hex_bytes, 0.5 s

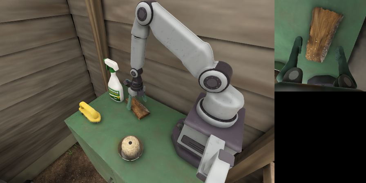R -2 515 500, 1 100 0, 83 -1 56, 100. Camera 556, 0 65 76, 100 0 0

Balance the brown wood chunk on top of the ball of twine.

7FE8098EF800800800714
